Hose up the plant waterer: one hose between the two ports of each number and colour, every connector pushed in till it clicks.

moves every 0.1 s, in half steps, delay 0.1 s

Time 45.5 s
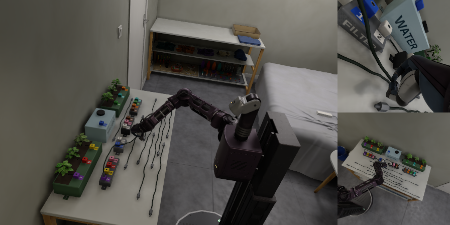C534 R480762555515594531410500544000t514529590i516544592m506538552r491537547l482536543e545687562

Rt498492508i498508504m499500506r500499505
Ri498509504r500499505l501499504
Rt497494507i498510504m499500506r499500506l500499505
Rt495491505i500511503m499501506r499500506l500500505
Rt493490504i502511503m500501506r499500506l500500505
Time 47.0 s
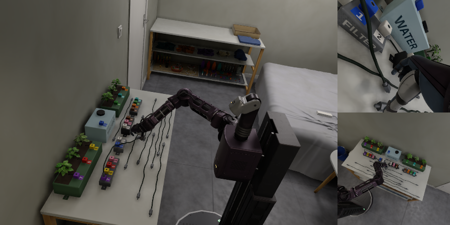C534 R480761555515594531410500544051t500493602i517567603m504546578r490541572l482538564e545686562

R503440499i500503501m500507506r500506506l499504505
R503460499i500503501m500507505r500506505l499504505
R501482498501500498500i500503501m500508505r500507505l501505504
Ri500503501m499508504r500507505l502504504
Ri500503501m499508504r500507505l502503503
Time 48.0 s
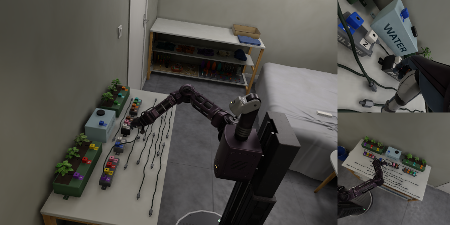C534 R480750555516593532410500544061t504494603i516576604m504558589r490552583l480541571e547681563

R499526491521494489500t503510488i500492497e471510470
R501522492518494492500t502510492e479510477
R501516492515496495500t501510497e484508481
R501508496t501509499i501495500e493504491
Rt500503500
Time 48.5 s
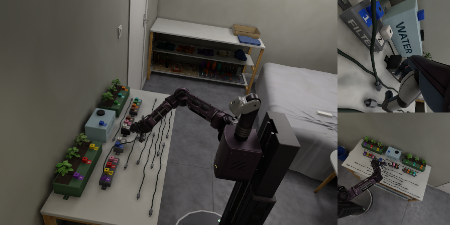C534 R480756554521585549408500539023t514513591i514561592m505537563r492534556l482533550e541683556

Rt500501500
hold
R501498496t501503500
Rt500501499i500497499r500500499
Rt500507498i501492497m500500498r500500498l500500498
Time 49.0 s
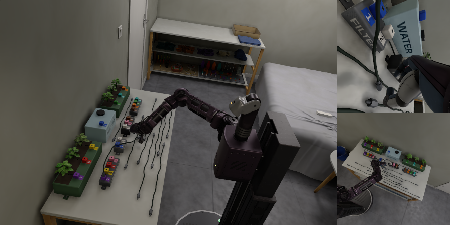C534 R480757554521584550408500539017t514518591i514558592m505537563r492534556l482533550e540683556

R501498496t500502499i500498499m500499500r500500499l501500500
Rt500501501i499502501l500500501
Rt500499501m500500501r500500501l500500501
hold
Ri500501500
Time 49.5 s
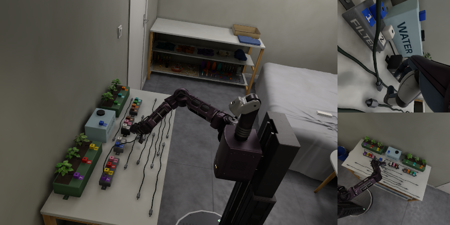C534 R480757553521584550408500539012t514521590i514557592m505536562r492534555l482533550e540683556

hold
R501500498497500501500
R502506501490500505500
R503510503482502508500
R504512506479502509500
R502514505479502509500
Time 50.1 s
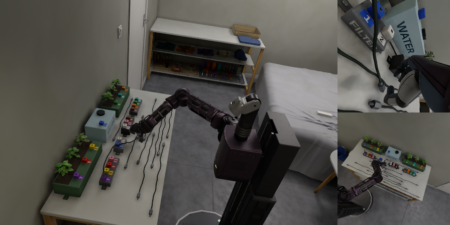C534 R480758553519588544408500540013t514521590i514557592m505537562r492534555l482533550e542684558

R501514503479502509500
R501518503481502510500
R503524503482502508500e521524523
R503530503486502508500
R501528503492502503500
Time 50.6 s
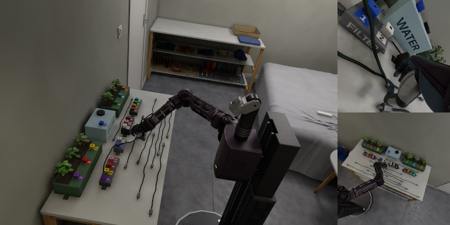C534 R480764554513596526409500542013t514521590i514558592m505537562r492534555l482533550e547688564

R501518498
R501508496
hold
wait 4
R502498501
hold
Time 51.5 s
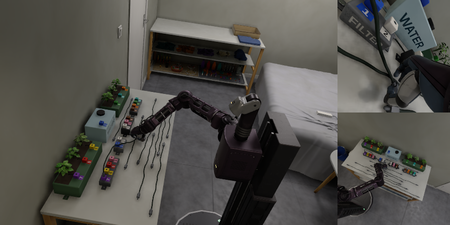C534 R480768554512596525409500542013t514521590i514558592m505537562r492534555l482533550e547691564

hold
R501498498
hold
Rt501505500i501495500
hold
Ri500495500
Rt500502500i500495500
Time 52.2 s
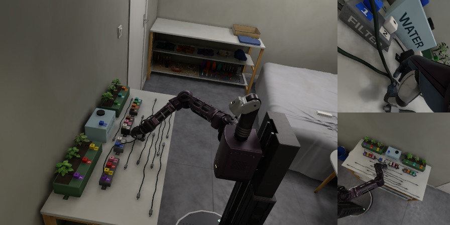C534 R480767555512596525409500542009t515524590i515554592m505537562r492534555l482533550e547691565

Rt500501500i500495500
Rt500501500i501495500
Rt500502500i501495500
Rt500503500i501495500
Rt500504500i501495499
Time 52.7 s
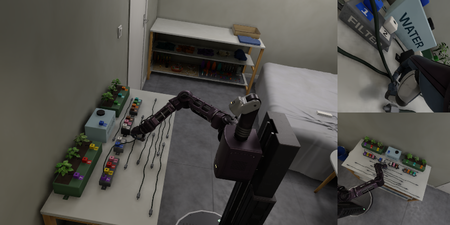C534 R480767555512596525409500542003t515527591i516548592m505537562r492534555l482533550e547691565

Rt500499500i500497499
Rt501506497i501493496m500500499r500500499l500500499
Rt501513493i502487492m500500497r500500497l500500498
R501496498t502518490i503484488l501500498
R501482498m500500497l501500498
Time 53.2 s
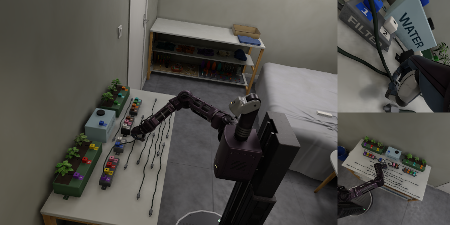C534 R480767555512596525409500542000t515528591i516545592m505537562r492534555l482533550e547691565

R500466496m500500497r500500498l501500498
R490450481495500502500r500500498
R483442466490502505500m500500497r500500498l500500498
R492438450484502507500r500500498l500500498
R514444441481502510500
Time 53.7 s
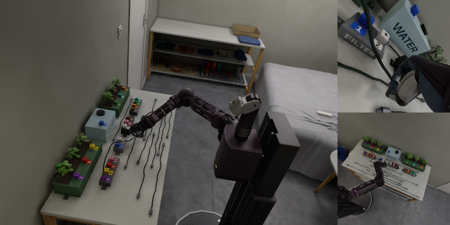C534 R478759551510597521409500543000t515530590i516544591m505537557r492534551l483533546e548687565

R550460444480504512500m500500498r500500498l500500498
R578480453481504510500
R593492459479502509500e558502544
R594496461479502509500t502516491m500501498r499501499l500501499e561504543
R581496467482502508500e550504532
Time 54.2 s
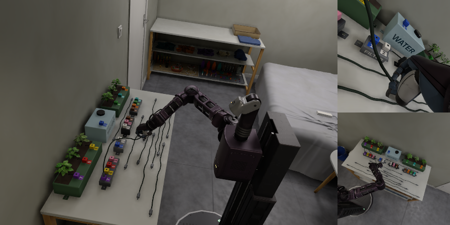C534 R490750538502600505411499545000t515530590i516544591m505537554r492533549l482533544e557685572

R561498474488502504500e536508523
R531500486493502502500
R511502494r500501499l500501499
hold
hold
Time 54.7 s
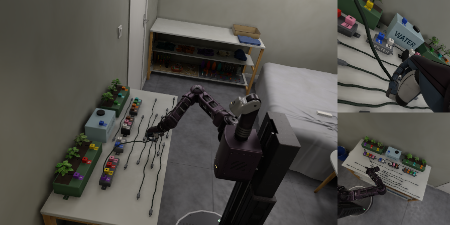C534 R503750533497600495411500546000t515530590i516544591m505538553r491534548l482534543e564686577

hold
hold
R501500498
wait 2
R501500498 B501498504
B502494514
B505488528
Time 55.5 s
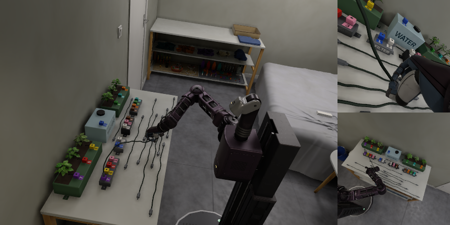C534 R502750533497600495411500546000t515530590i516544591m505538553r492535547l482535543e564686577

B507481542
B510475555
B512471566
B514468573
B514467575
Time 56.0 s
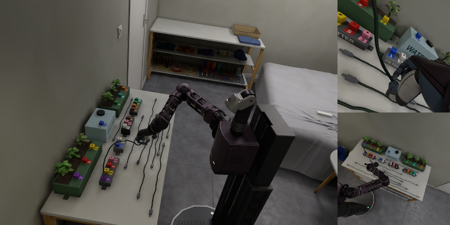C534 R488750523498600494404500528000t515530590i516544591m505538553r492535547l482535543e543687578

B514467575
B514468573
B512471567
B510476556
B508481545
